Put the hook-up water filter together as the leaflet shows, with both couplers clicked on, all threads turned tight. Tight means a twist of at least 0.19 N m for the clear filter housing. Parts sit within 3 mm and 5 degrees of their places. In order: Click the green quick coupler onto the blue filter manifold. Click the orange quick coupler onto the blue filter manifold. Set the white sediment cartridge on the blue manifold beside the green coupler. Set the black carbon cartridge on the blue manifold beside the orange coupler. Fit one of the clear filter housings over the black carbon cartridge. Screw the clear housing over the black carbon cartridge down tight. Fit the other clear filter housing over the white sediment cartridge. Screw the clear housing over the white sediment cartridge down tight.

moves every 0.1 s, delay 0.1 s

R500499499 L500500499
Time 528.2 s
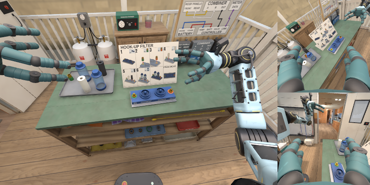C550 R542561336401507488488494599112t519434631i519566631m481566631r481434631e594594275 L444533309548550573571527435112t519566631i519434631m481434631r481566631e376567252

R504500495
R511500488
R522500478
R533499468 L501499498
R541499460
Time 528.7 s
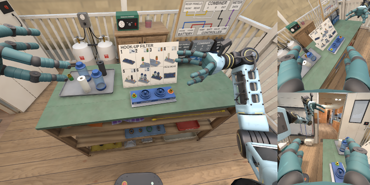C550 R544562334401507489488494599112t519434631i519566631m481566631r481434631e596594273 L444534309548550572571527435112t519566631i519434631m481434631r481566631e376567252

R544499457
R539500461
R531500469
R520500479
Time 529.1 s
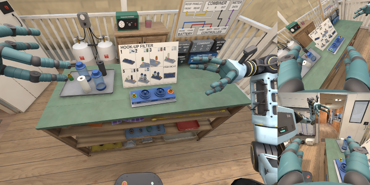C550 R558562321401507489489494599112t519434631i519566631m481566631r481434631e603596261 L444533309548550572571527435112t519566631i519434631m481434631r481566631e375567252

R511499488 L499500499
hold
hold
hold
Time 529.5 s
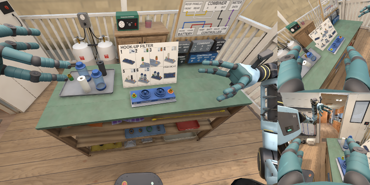C550 R562561317401507489488494599112t519434631i519566631m481566631r481434631e604596258 L444534309548550572571527435112t519566631i519434631m481434631r481566631e376567252

hold
hold
hold
R500499498
R500499497
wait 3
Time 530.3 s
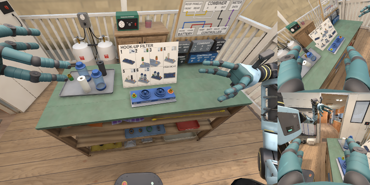C550 R562561317401507488488494599112t519434631i519566631m481566631r481434631e604596258 L444534309548550572571527435112t519566631i519434631m481434631r481566631e376567252

hold
B504500498
B514500494
B527499488
B539498483
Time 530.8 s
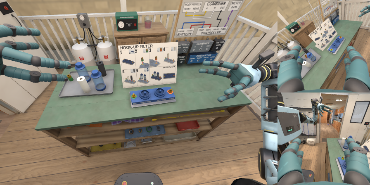C549 R562561317401507488488494599112t519434631i519566631m481566631r481434631e604596260 L444533310548549573571527435112t519566631i519434631m481434631r481566631e376567254

B548497480
B552497478
B550498478
B543498481
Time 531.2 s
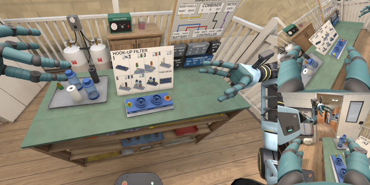C550 R562561317401507488488495599112t519434631i519566631m481566631r481434631e604596259 L444534309548550572571527435112t519566631i519434631m481434631r481566631e376567255

B533499486
B520499491
hold
hold
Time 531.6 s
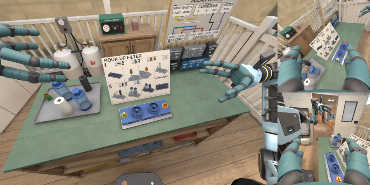C550 R562561316401507488488495599112t519434631i519566631m481566631r481434631e604596256 L444534308548550572571527435112t519566631i519434631m481434631r481566631e376567250

hold
hold
hold
hold
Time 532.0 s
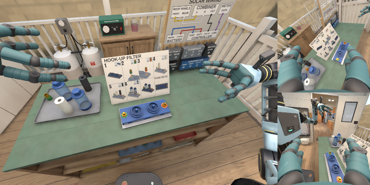C550 R562561317401507488488494599112t519434631i519566631m481566631r481434631e604596259 L444533309548550573571527435112t519566631i519434631m481434631r481566631e376567253

hold
hold
hold
hold
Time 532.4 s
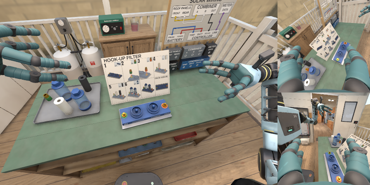C550 R562561317401507488488494599112t519434631i519566631m481566631r481434631e604596258 L444534309548550572571527435112t519566631i519434631m481434631r481566631e376567252

hold
hold
hold
L493503502500499500500t500497500i500504500m500504500r500496500
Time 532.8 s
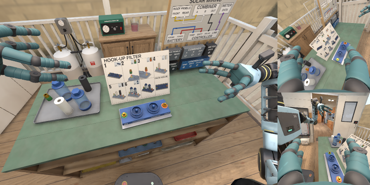C550 R562561317401507488488494599112t519434631i519566631m481566631r481434631e604596258 L444534309548550572571527435112t519566631i519434631m481434631r481566631e376567252

L484507507499498500500t500488500i500512500m500512500r500488500
L472515515498495500500t500488500i500512500m500512500r500488500
L462522522497493501500t500489500i500511500m500511500r500489500
L454530526495489501500t500489500i500511500m500511500r500489500
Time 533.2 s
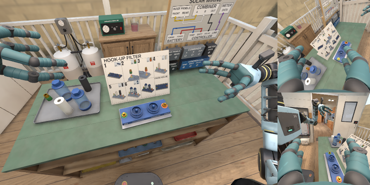C550 R562561317401507488488494599112t519434631i519566631m481566631r481434631e604596258 L439536312546551573573526436093t519554631i519445631m481445631r481555631e378574252

L449535527494487501500t500489500i500511500m500511500r500489500
L447540526493483501500t500489500i500511500m500511500r500489500
L446543524491480502500t500489500i500511500m500511500r500489500
L447545523490478501500t500489500i500511500m500511500r500489500
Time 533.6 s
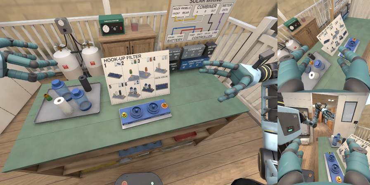C550 R562561317401507488488494599112t519434631i519566631m481566631r481434631e604596258 L423547321536555575581523445068t519541631i519457631m481457631r481543631e381583248

L447545523490477501500t500490500i500511500m500511500r500489500
L448545523489476500500t500495500i500505500m500505500r500495500
L449545523489476500500t500497500i500505500m500505500r500495500
L450545524489476499500t500495499i500507499m500507499r500493499e500503493
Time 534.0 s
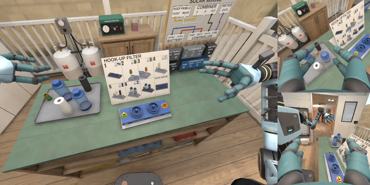C550 R562561317401507488488494599112t519434631i519566631m481566631r481434631e604596258 L407561329518564575591517464047t519531631i519467632m481467632r481533632e382587243

L450546524490476498500t500485496i500523494m500523494r500477494
L450547524490476498500t500500499i500501500m500501500r500499500
L450548524490476497500t500505501
L451549524491476497500
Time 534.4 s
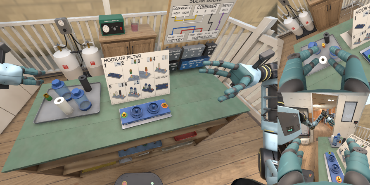C550 R562561317401507488488494599112t519434631i519566631m481566631r481434631e604596258 L393574336503571570598512483025t519522629i519480629m481480629r481520629e382587242

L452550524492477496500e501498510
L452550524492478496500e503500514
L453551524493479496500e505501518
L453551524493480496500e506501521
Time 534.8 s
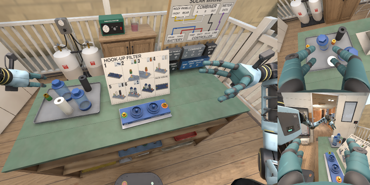C550 R562561317401507489488494599112t519434631i519566631m481566631r481434631e604596258 L375592345490579560599506509042t519529631i519471631m481471631r481529631e382586246

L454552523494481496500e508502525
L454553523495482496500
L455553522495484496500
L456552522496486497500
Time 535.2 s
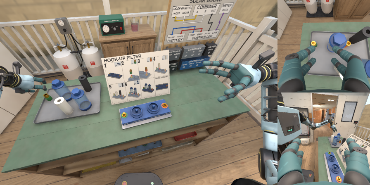C550 R562561317401507489488494599112t519434631i519566631m481566631r481434631e604596258 L361609352483584552596502528042t519529631i519471631m481471631r481529631e385587254

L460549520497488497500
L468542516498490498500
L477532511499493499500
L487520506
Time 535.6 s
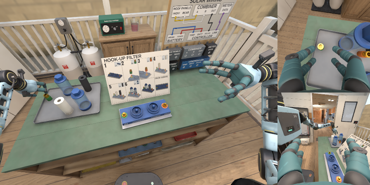C550 R562561316401507489488494599112t519434631i519566631m481566631r481434631e604596258 L350623358481587546592500539042t519529631i519471631m481471631r481529631e388586262

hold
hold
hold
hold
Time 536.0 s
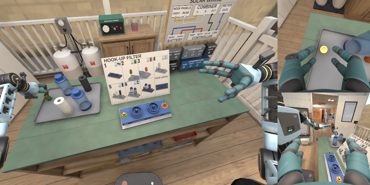C550 R562561316401507488488494599112t519434631i519566631m481566631r481434631e604596258 L346628360479587545591500542042t519529631i519471631m481471631r481529631e390585265

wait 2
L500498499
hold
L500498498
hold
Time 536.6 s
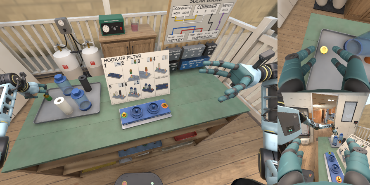C550 R562561316401507488488494599112t519434631i519566631m481566631r481434631e604596258 L346628360479587545591500542042t519529631i519471631m481471631r481529631e390585265

hold
hold
L501509499500499500500
L501520499
L502530500
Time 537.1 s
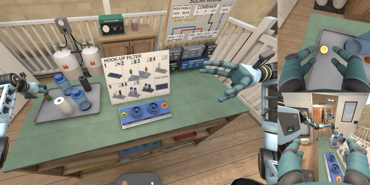C550 R562561316401507488488494599112t519434631i519566631m481566631r481434631e604596258 L346630360479587545591500542042t519529631i519471631m481471631r481529631e390585265

L501533500e511508507
L501530499
L501524499
L501514498
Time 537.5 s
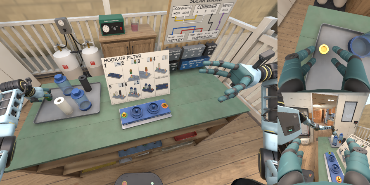C550 R562561316401507488488494599112t519434631i519566631m481566631r481434631e604596258 L346639360479587545590500543042t519529631i519471631m481471631r481529631e392587266

hold
hold
hold
hold
Lt500488500i500512500m500512500r500488500
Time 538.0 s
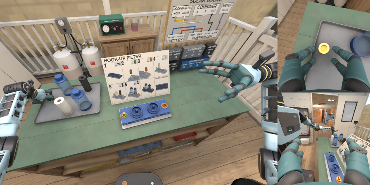C550 R562561316401507488488494599112t519434631i519566631m481566631r481434631e604596258 L346642360479587545590500543042t519529631i519471631m481471631r481529631e393588267

hold
Lt500488500i500513500m500513500r500487500
Lt500497499i500506498m500506498r500494498
L500500499t500490496i500516494m500515494r500485494
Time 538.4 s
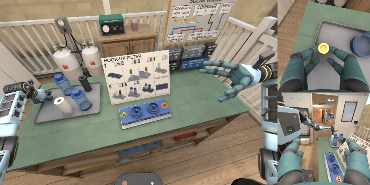C550 R562561316401507488488494599112t519434631i519566631m481566631r481434631e604596258 L346642360479587545590500543022t519519632i519481632m481484631r481516631e393588267

L500498499t500482492i500527487m500524488r500476488
L500490499t500479490i500531484m500525486r500475486
L502479498t500478490i500532483m500519489r500481489
L510467496500502500500t500479491m500518490r500482490
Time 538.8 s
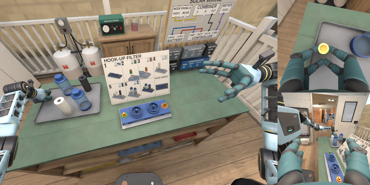C550 R562561316401507488488494599112t519434631i519566631m481566631r481434631e604596258 L346640360479587545590500543019t519517630i519482631m481495626r481505626e393588266

L520459493500504500500
L534454489500506500500
L546453486500508500500e491506476
L554453484500510499500
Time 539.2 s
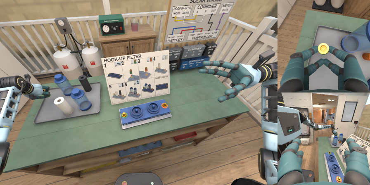C550 R562561316401507488488494599112t519434631i519566631m481566631r481434631e604596258 L353628358480587546592500539018t519516630i519482631m481495627r481505627e390588262

L558455484500511499500
L559456483499513499500
L560458483499514499500e496500490
L561460483499515499500e498500494
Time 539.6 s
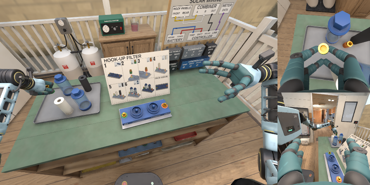C550 R562561316401507488488494599112t519434631i519566631m481566631r481434631e604596258 L373613353487587548597500526018t519516630i519482631m481495627r481505627e387589254

L562462483500516499500e500501498
L565466482500518499500e500501500
L567470482500519499500e502501503
L568477481499521500500e504503504
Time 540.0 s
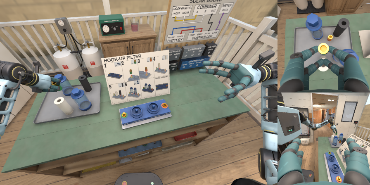C550 R562561317401507488488494599112t519434631i519566631m481566631r481434631e604596258 L390603348494587550599500511018t519516630i519482631m481495627r481505627e386589253

L570484481499522500500e506505505
L571493480499522499500e507507505
L571501480500522499500e509510504
L570510480500522499500e511513503
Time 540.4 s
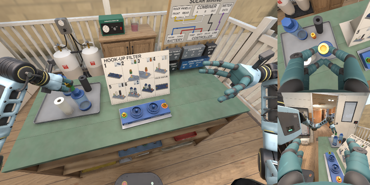C550 R562561317401507488488494599112t519434631i519566631m481566631r481434631e604596258 L414598342506587549599501486018t519516630i519482631m481495627r481505627e388591254

L569517480500522499500e513514501
L568523480500521499500e514515500
L567528480500520499500e515516500
L565532480500518499500e517517499
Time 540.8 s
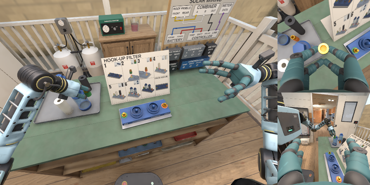C550 R562561317401507488488494599112t519434631i519566631m481566631r481434631e604596258 L433604337516587547594501467018t519516630i519482631m481495627r481505627e391594254

L564534481500517499500e518518499
L563534480500516499500e520518500
L563533480500515499500e522518501
L562531480500513499500e524518503
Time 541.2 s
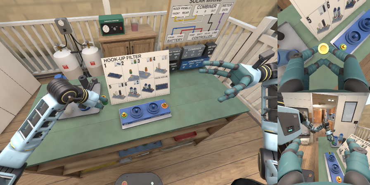C550 R562561317401507488488494599112t519434631i519566631m481566631r481434631e604596258 L456615330525587543586501449018t519516630i519482631m481495627r481505627e398601254

L559528481500512499500e525516504
L548522484500509499500
L536516488500506499500t500480492i500533482
L521509492
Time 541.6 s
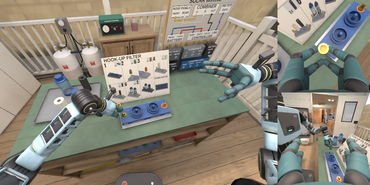C550 R562561317401507488488494599112t519434631i519566631m481566631r481434631e604596258 L472623325530587540580500440018t519517630i519482631m481495627r481505627e404606255

hold
hold
hold
hold
hold
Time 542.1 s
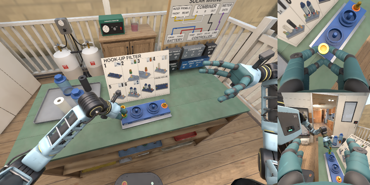C550 R562561317401507488488494599112t519434631i519566631m481566631r481434631e604596258 L475625324531587539579500439018t519517630i519482631m481495627r481505627e406606255

hold
L498500499
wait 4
L499503499500501501500
L499506499500501502500
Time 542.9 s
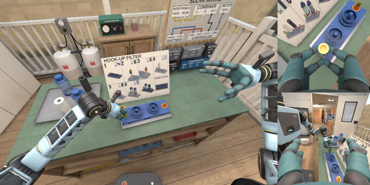C550 R562561317401507488488494599112t519434631i519566631m481566631r481434631e604596258 L475625324530587539579500439018t519517630i519482631m481495627r481505627e406606255

L499510499
L499511499
L499513499
L499513499
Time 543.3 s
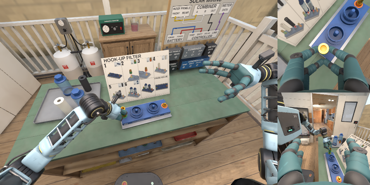C550 R562561317401507488488494599112t519434631i519566631m481566631r481434631e604596258 L474628325529587539579501438018t519517630i519482631m481495627r481505627e405606254

L500513499501500500500
L500512499
L500511500
L500509500
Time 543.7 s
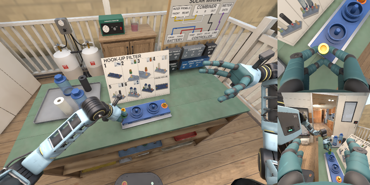C550 R562561317401507488488494599112t519434631i519566631m481566631r481434631e604596258 L475632325529587540579502438018t519517630i519482631m481495627r481505627e405607253

hold
hold
hold
L500511501t500476489i500537478m500522485r500478485
